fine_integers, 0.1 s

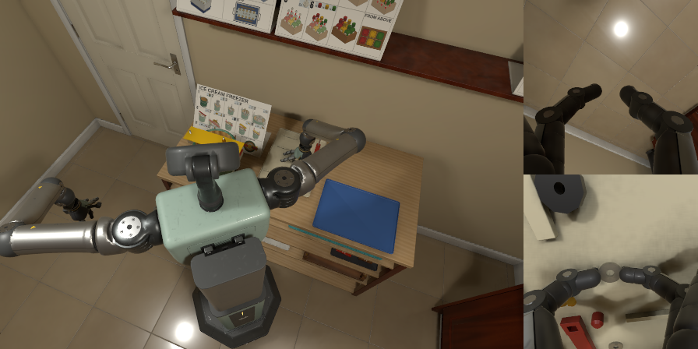R 418 -523 5, 0 1 -100, 70 71 1, 17, tips 0 -19 129, 23 99 132, 0 16 131, -23 102 129. L 420 544 52, 1 1 -100, -99 15 -1, 19, tips 0 19 145, 23 -102 129, 0 -17 147, -23 -103 129. Base. Camera -336 11 1327, 49 -20 -85, -34 -94 3
41773,-52301,468,-11948,-29034,-233,1750,0,-1907,12882,2303,9898,13238,0,1612,13080,-2303,10231,12906,41974,54423,5240,-20371,23766,40,1885,0,1913,14487,2303,-10239,12926,0,-1742,14699,-2303,-10260,12901,0,0,0

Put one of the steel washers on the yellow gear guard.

41780,-52296,470,-11948,-29035,-233,1388,0,-1907,12982,2303,10221,12917,0,1412,13080,-2303,10223,12917,41966,54427,5236,-20370,23764,40,1908,0,1874,14479,2303,-10244,12978,0,-1753,14695,-2303,-10327,12821,2,-1,-3
